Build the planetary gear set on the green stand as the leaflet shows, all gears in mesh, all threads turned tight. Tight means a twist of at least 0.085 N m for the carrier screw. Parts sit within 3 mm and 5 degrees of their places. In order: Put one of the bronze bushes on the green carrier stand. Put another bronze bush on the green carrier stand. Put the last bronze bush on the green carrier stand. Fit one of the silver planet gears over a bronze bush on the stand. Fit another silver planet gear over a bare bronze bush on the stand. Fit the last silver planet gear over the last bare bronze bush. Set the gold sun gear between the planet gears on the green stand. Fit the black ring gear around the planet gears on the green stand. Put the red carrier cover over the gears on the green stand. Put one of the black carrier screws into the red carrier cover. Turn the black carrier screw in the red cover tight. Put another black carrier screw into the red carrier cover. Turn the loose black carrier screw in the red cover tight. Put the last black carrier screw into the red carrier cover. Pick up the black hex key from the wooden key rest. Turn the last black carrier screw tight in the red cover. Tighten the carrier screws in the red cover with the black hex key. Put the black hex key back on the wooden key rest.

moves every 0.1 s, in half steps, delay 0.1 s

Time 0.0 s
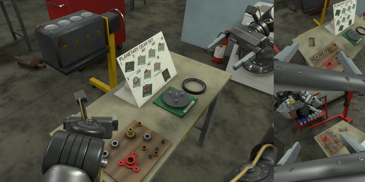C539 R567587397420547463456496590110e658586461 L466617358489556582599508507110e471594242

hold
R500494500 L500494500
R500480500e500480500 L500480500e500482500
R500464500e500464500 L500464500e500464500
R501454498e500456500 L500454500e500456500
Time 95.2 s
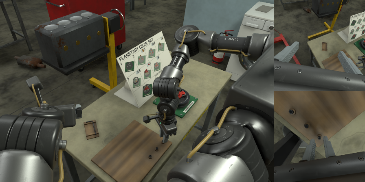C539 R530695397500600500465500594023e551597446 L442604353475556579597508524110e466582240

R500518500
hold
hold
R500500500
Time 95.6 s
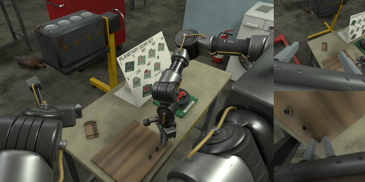C539 R530699397500600500465500594023e552600445 L442604353475556579597508524110e466582240

hold
R500500500500500500477
hold
hold
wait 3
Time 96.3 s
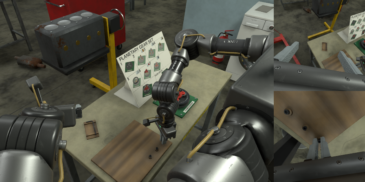C539 R530699397500600500465500594009e552600445 L442604353475556579597508524110e466582240

R501496501
R503480503
R504464510
R508460536500494500500
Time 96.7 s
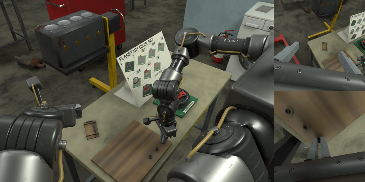C539 R530696398500600500465500594008e552599446 L442604353475556579597508524110e466582240

R514464563500488500500
R518472583499478499500
R521480592499468499500
R522486596500462500500e556464562
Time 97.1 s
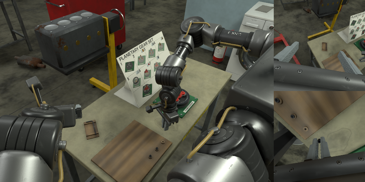C539 R533689412500600500454500589008e558591456 L442604353476556579597508524110e466582240

R523486595500462500500e556462557
R522484593500464500500
R521484595500464500500
R519486596500462500500
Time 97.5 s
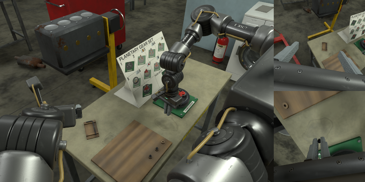C539 R538686432500600500431500572008e571584469 L442604353475556579597508524110e466582240

R521486595500462500500
R522486596500462500500
R521486595500462500500
R521486595501464499500
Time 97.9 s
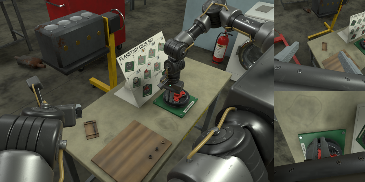C539 R542683453500600499414500550008e584578477 L442604354475556579597508524110e466582240

R522486593501464499500
R520492585500470500500
R516502574501478501500
R512516549e514502506
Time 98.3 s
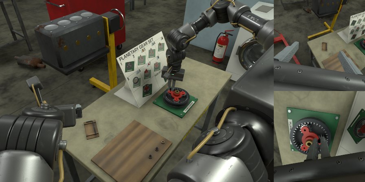C539 R546681472500600500404500528008e594574482 L442604353475556579597508524110e466582240

R504524523500496500500
R501518504
R500508500
hold
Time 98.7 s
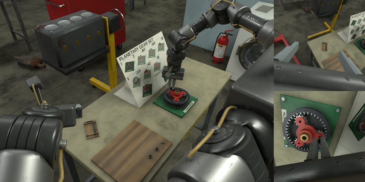C539 R547684477500600500403500525008e595576482 L442604354475556579597508524110e466581240

hold
R500506497
R499512499
R499514499
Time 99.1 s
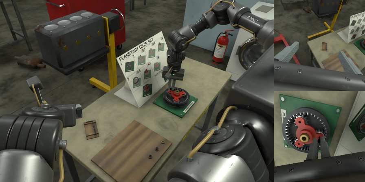C539 R547685476500600500403500525008e595576482 L442604353475556579597508524110e466581240

R500512500
R500510500
R501508499
R501506499
